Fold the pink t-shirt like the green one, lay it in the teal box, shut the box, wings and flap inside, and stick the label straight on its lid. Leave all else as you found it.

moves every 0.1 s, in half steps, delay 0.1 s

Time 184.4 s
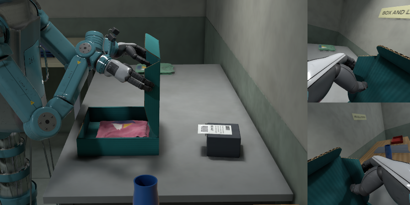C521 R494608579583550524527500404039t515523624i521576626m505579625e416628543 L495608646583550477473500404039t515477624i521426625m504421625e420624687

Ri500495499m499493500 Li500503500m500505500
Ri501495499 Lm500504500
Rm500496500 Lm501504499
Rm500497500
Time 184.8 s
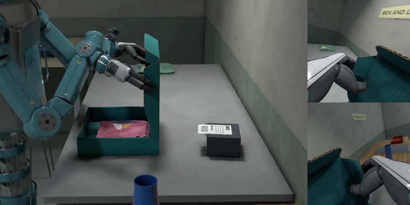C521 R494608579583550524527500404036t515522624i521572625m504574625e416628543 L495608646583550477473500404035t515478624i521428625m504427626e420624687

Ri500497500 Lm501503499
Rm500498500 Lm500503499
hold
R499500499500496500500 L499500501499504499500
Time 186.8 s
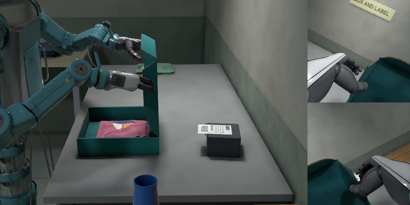C521 R491606570546540579586502449034t515522624i521571625m504572626e397612498 L491607655546540421414498449035t515478624i521428625m504428625e399608731

R507498490506468497500 L506498511494532497500
R505498491506470497500t500499500i500501500 L506498508494530497500t500501500
R505500494507470498500e523418466 L507498507493530499500
R508500491506474500500 L506498505493528499500
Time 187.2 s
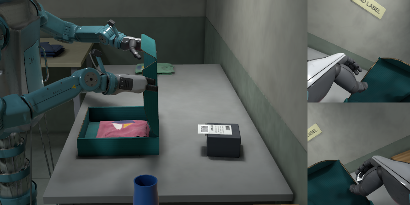C521 R492606568527535590596501471035t515522624i521571625m504572626e397598489 L491606657527535410405498470035t515478624i521428625m504428625e399597738

R508498488504482501500 L506498505494520500500
R508498491504486501500 L509498508497512500500
R507500495504486501500 L509502508497512500500e517478499
R507500498503484500500m500501500e509518511 L509500505497514500500i500499500e513498495
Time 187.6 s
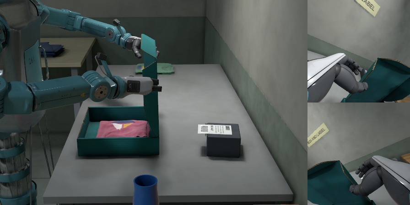C521 R493605566513532594599502485036t515521624i521572625m504572626e402587486 L492606658513532406401497485035t515478624i521428625m504428625e404584741

R510500498506480500500 L511498502494522500500e515530484
R514496497508474500500 L513496501493528499500
R514498497508470500500 L516498504490532499500
R517496496507468498500t500499500i500501500 L517496505490532499500t500501500m500499500
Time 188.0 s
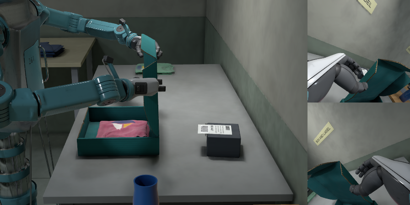C521 R495605566499528596600503500036t515521624i521572625m504573626e405594490 L494606659499528404400497500036t515478624i521427625m504428625e407589738

R518496498508468500500 L517498502493530499500
R520498502508470500500m500501500 L517496499493530499500i500499500m500499500
R520498508507470501500 L518496495493530502500t500501500
R520498513507470504500t500499500i500501500 L521498489492530503500m500499500
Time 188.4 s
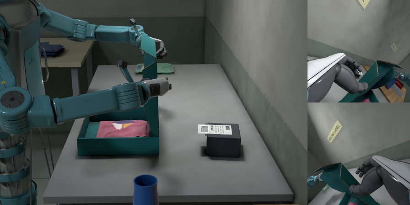C521 R498604565477522595597501523037t515521624i521573625m504573626e415600499 L497605659477522405403499524037t515479624i521427625m504427625e416596730

R521498519509470505500 L523500481492530503500
R522498523507472504500 L523500475492528503500
R518498522506476503500 L519498476494524503500
R514500518504482501500 L512498484496516502500
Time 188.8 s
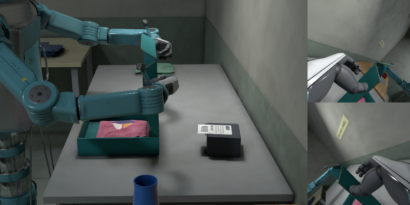C521 R501603569456515588590502544039t515520624i521574625m504574626e429599511 L501604656456515412410499544039t515480624i521426625m504426625e430596717

L505498491499508501500
R502500504500498500500
L500500500500500500500
hold
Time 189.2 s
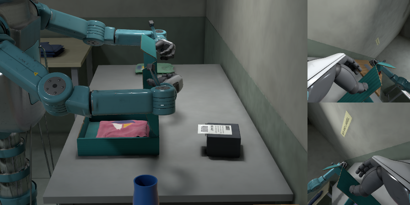C521 R503603571449513585586501552039t515520624i521574625m504574626e436596518 L502603654449513415414499551039t515480624i521426625m504426625e435594710

hold
R499500501t500499500m500501500 L499500499t500501500i500499500m500499500
R497500503500500497500t500498500i500501500m500502500 L496500496500500497500t500502500i500498500
R496498507500498494500 L493500496500498494500m500499500
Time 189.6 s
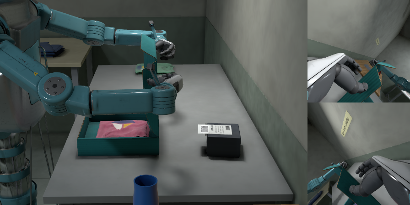C521 R503603571449513585586501552039t515520624i521574625m504574626e435597518 L502604654449513415414499551039t515480624i521426625m504426625e435594710

R496500510500498494500 L491498495500498494500m500499500
R496500513 L491500492
R495500512 L494500489
R495500512 L494500489
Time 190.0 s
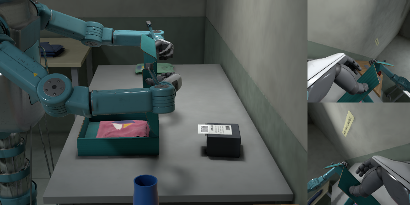C521 R502603573448515584585498552042t515518624i521575625m504576626e435597518 L501603652450514415414502551042t515482624i521424625m504425625e433596712

R495500512 L494500489
R495500512t501501500 L495500487t501500500
R495500512 L497500486
R496500513 L497500486
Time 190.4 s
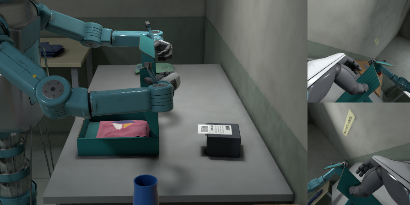C521 R501603575448515584585499553043t514517624i521575625m504576626e434599518 L499603650450514415414502551043t514482624i521424625m504424625e432597713

R496500513t501502500 L497500486
R496500513e498498496 L498500487t501498500
R498500511 L498500487
R498500511 L498500487t502497500
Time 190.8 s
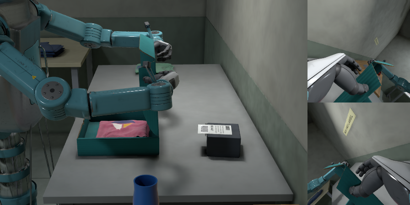C521 R500603578448515584585498553043t515517624i521575625m504576626e433599517 L499603648450514415414502551044t514484624i521424625m504424625e432597712

R498500514t502503500 L499500486e497498503
R499500513 L498500487t502496500
R499502510 L500500492
L500500494
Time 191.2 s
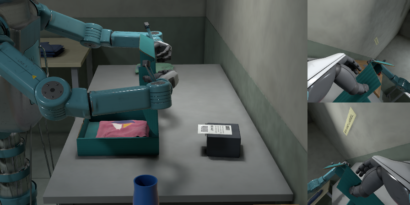C521 R500603580448515584585498553043t515517624i521575625m504576626e433599517 L499604645450514415414502551044t515483624i521424625m504424625e432597712

R499500504t502503500
Lt501496500
hold
R497500503501500499500t502503500 L500500497500498497500
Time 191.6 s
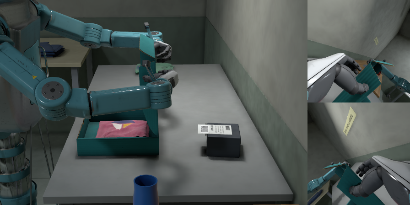C521 R500603581448515584585498553043t515518624i521575625m504576626e433599517 L498604645450514415414502551043t515483624i521424625m504424625e432597712

R492500503501500496500 L493500496500498494500
R485502502500500492500t501503500 L483500498500500492500t501496500
R475502501499500486500 L474502498501500487500
R467504500501500482500t501503500 L469504499501498484500
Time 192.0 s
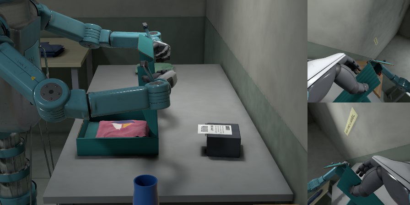C521 R498603581449517584585496553042t516518624i521575625m504576626e432600516 L497604645451516415414505551042t515481625i521424625m504424625e430598714

R465506500501500482500 L464506497501498482500
R465506500501500482500 L464506497499500480500
R466508502501500482500t500502500 L464508497499500480500
R466510502501500482500 L464510497499500480500t500499499
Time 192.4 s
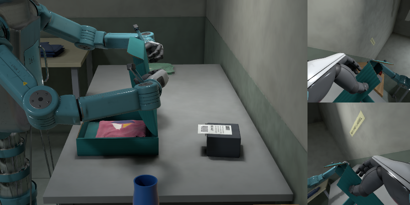C521 R491604580451524584583484553041t516519624i521575625m504576626e426604511 L490605645454523414415516550041t516480625i521424625m504424625e424601719

R465512500502500480500t499502500 L464512497502500480500
R466512502502500480500t499501500 L464512497502500480500e471508520
R466514502501500482500 L466514499499500480500e473508518
R466514502501500482500t498501500 L467514497499500480500t499500500
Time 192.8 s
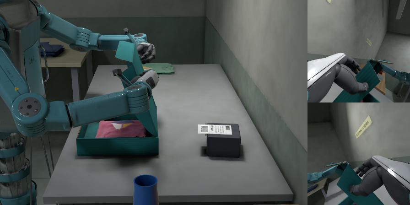C521 R484607580455530584580472553041t517519625i521575625m504576626e419608508 L483607644457530415418527550041t516480624i521424625m504424625e418604723

R466516502501500482500 L467516497501500482500t499501501
R467518500501500482500t498500500e470510486 L467516497501500482500
R469520501502500480500e468510487 L469518499499500480500
R469520501500500479500t498500500 L469520499499500480500t499500500
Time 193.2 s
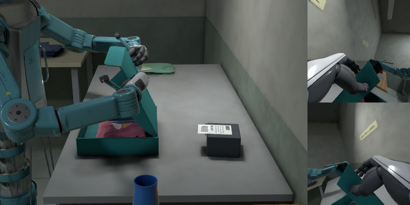C521 R478610580459536584576462553041t516519625i521575625m504576626e413610505 L476610644462536415423538551042t516482624i521424625m504424625e412606726

R469520501499500480500 L469522499501500482500
R470522503501500482500 L470522497501500482500
R472524501501500482500 L472522498499500480500
R473524500501500482500 L472524498499500480500
